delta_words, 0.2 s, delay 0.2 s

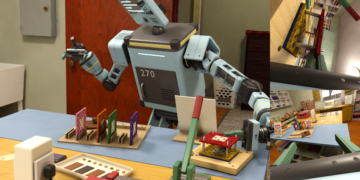R -353 288 2268, 3 17 -99, -100 -1 -3, 110. L 360 463 1406, -98 1 -20, -1 -100 0, 6. Base. Camera 548, 0 20 98, 100 -2 0

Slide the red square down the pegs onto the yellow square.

L right 0 tipaway 0 open 41 B500500500
